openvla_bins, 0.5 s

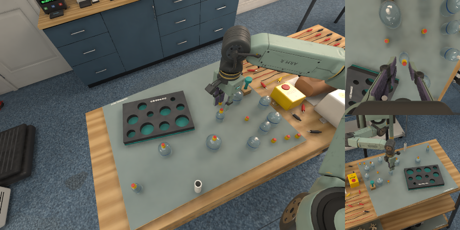R 191 -44 624, 11 56 82, 53 66 -53, 31. Base. Camera 624, -11 -56 -82

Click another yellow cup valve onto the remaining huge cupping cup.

140 95 174 128 128 128 65 128 128 128
